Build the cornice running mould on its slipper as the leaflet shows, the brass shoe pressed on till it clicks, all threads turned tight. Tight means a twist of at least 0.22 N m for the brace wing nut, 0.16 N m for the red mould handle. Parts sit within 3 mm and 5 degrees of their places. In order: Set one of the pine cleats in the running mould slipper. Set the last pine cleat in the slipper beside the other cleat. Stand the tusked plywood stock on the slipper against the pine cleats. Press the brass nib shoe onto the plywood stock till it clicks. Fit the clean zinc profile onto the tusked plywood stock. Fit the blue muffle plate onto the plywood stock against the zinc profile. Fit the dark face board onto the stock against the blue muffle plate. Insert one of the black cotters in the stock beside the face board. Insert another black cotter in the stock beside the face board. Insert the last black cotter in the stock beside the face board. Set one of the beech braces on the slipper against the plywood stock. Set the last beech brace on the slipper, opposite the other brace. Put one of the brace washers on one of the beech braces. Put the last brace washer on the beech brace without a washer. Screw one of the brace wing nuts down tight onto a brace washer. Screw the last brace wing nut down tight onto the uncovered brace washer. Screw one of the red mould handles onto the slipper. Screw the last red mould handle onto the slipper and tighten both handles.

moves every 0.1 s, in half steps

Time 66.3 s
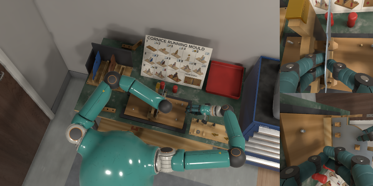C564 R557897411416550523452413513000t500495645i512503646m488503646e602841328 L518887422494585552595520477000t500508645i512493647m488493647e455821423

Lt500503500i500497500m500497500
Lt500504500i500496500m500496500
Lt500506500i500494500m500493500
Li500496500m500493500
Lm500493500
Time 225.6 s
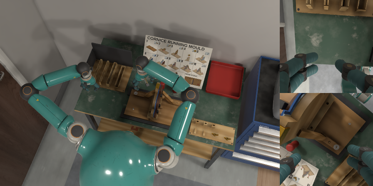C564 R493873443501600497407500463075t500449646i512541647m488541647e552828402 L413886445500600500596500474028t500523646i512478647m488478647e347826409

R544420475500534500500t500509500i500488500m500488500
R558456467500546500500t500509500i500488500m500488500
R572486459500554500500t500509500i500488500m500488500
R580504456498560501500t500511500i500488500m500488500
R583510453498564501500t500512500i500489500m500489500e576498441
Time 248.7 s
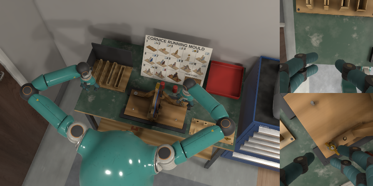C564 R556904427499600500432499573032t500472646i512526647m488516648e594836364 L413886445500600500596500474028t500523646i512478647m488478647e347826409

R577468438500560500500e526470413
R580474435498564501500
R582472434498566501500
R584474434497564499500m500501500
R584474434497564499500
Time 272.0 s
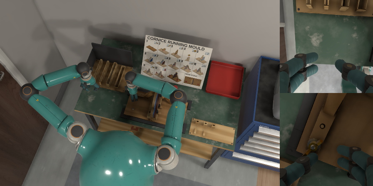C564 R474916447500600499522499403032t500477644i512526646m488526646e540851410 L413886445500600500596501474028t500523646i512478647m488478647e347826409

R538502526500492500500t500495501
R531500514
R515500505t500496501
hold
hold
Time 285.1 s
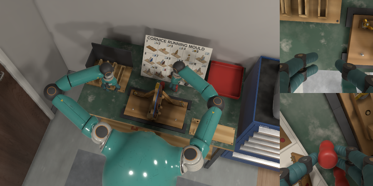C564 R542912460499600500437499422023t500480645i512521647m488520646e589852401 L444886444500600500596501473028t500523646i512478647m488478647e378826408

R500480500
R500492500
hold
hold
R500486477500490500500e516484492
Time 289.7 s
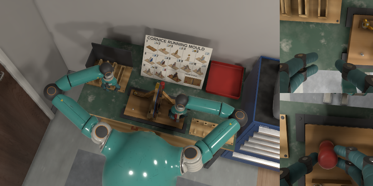C564 R542911406497600499403497524023t500480645i512520647m488520647e615850380 L444886444500600500596501473028t500523646i512478647m488478647e378826408

R503504497499608498500
R503504497500610500500
R501502497500608500500
R501504497500610500500
R502504499500610500500e497498503
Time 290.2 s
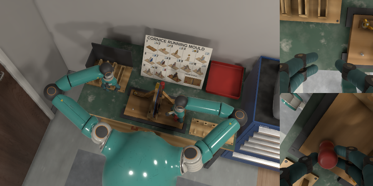C564 R542911406498600502467498595023t500480645i512521646m488520647e614849381 L444886444500600500596501473028t500523646i512478647m488478647e378826408

R502504499500608500500
R502502499500610500500
R502504499500610500500
R502504499499610498500
R503502501497608499500e494498507
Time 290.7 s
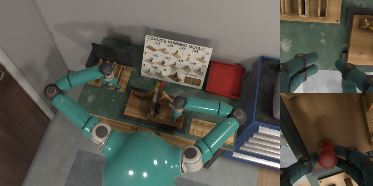C564 R541911406501600502562498578023t500480645i512520646m488520646e613850383 L444886444500600500596500473028t500523646i512478647m488478647e378826408

R503504501500608500500
R503504501500610500500
R502502499499602498500
R504504499499566498500
R504504499
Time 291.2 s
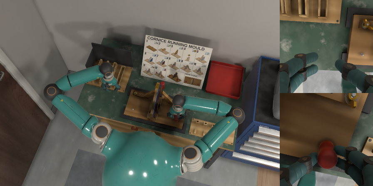C564 R541911406502600500600498504023t500479645i512520646m488519646e612850384 L444886444500600500596500473028t500523646i512478647m488478647e378826408

hold
hold
L519494505500486500500t500505500i500495500m500495500
L538486511500468500500
L558480518500454500500m500495500
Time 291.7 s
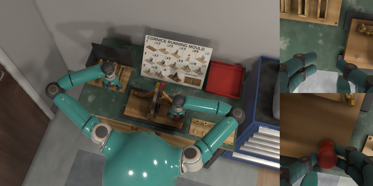C564 R541911406502600500600498502023t500479645i512520646m488519646e612850384 L448885445500600500599500484034t500527646i512475647m488475647e381826412

L568476521500446500500
L573474523500440500500m500499500
L573474523500438500500e565480546
L573474523501440502500
L575472523501440502500
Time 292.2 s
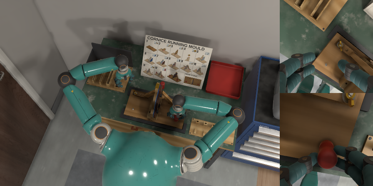C564 R541911406502600500600498502023t500479645i512520646m488519646e612850384 L467878451499600501593500538038t500528646i512473647m488473647e397822424

L573476523500440500500
L573474523502438499500
L573474523502438499500
L573474523500440500500e574480519
L575474523500440500500e575474512
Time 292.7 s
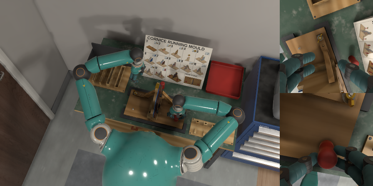C564 R541911406502600500600498502023t500479645i512520646m488519646e612850384 L487871457499600500557500582038t500528646i512473647m488473647e417818432

L575474523502440499500
L575474523502440499500
L573474523500440500500
L576472524500438500500
L571482522502442499500
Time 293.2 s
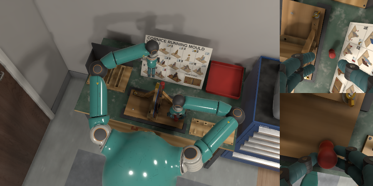C564 R541911406502600500600498502023t500479645i512520646m488519646e612850384 L507864463499600500504500600038t500528646i512473647m488473647e439813433

L556518517502454499500
L537558514500468500500
L523586510500480500500
L520598507502484499500
L517602506502484499500
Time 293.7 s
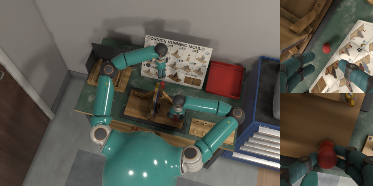C564 R541911406502600500600498502023t500479645i512520646m488519646e612850384 L518879466499600500475499597038t500528646i512473647m488473647e449820436

L517600506500486500500
L517596506500486500500
L516590507500486500500
L513570506501490497500
L510550503501494497500
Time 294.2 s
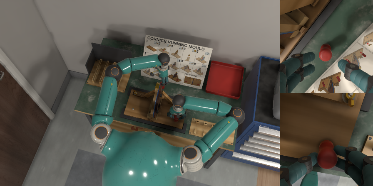C564 R541911406502600500600498502023t500479645i512520646m488519646e612850384 L522904468499600500463499593038t500528646i512473647m488473647e454832439

L504526500500496500500
hold
hold
hold
hold
L503512501502502499500
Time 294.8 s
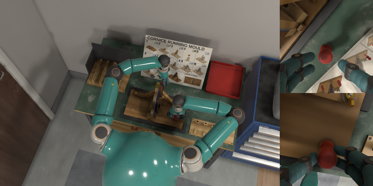C564 R541911406502600500600498502023t500479645i512520646m488519646e612850384 L522907468499600501461499592038t500528646i512473647m488473647e455834439

L505528502
L504538500
L503538501e509514501
L501534502
L500524500
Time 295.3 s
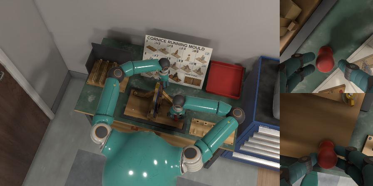C564 R541911406502600500600498502023t500479645i512520646m488519646e612850384 L523916468500600501462499593038t500528646i512473647m488473647e456838439

L499514498
hold
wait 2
Lt500494500i500505500m500505500
hold
Lt500494500i500505500m500505500
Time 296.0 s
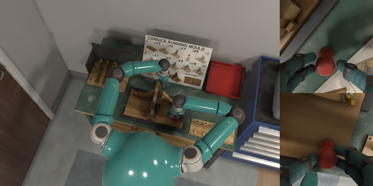C564 R541911406502600500600498502023t500479645i512520646m488519646e612850384 L523917468500600501462499592031t500524646i512476647m488476647e456839439

Lt500494500i500505500m500505500
Li500505500m500505500
Lt500495498i500504499m500503499
Lt500490496i500507498m500506498
Lt500487495i500509497m500508497
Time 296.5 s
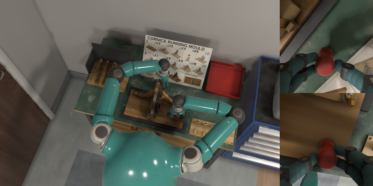C564 R541911406502600500600498502023t500479645i512520646m488519646e612850384 L523917468500600501462499592024t500521646i512479647m488479647e456839439

hold
Li500510496m500509497
hold
hold
L501494502
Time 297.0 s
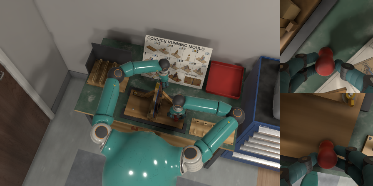C564 R541911406502600500600498502023t500479645i512520646m488519646e612850384 L523917468500600501462499592023t500520645i512479646m488480646e456839439

L500484500
L502472499
L502468499
L500472500
L500482500
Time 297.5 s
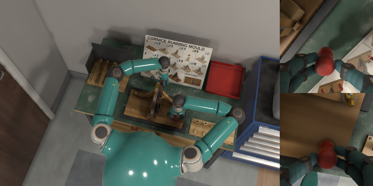C564 R541911406502600500600498502023t500479645i512520646m488519646e612850384 L523911468500600501462499592023t500520645i512479646m488480646e456835439

L500492500
hold
hold
L497472497
L493442492500502500500
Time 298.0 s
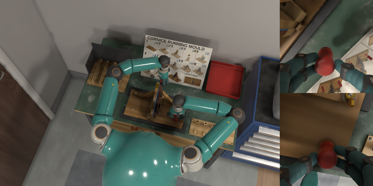C564 R541911406502600500600498502023t500479645i512520646m488519646e612850384 L522906468500600501462499592023t500520645i512479646m488480646e455834439

L491414488
L488404485
L485392484
L483392485498502501500
L485394484
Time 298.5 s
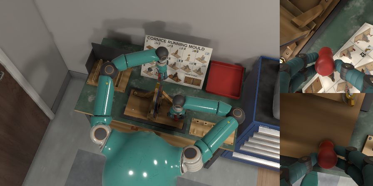C564 R541911406502600500600498502023t500479645i512520646m488519646e612850384 L518879464500600501463499593023t500520645i512479646m488480646e449820436

L482400481
L464428467500502500500
L441466448500504500500e428466487
L426492436500506500500e409476486
L420508432498506501500e407490486
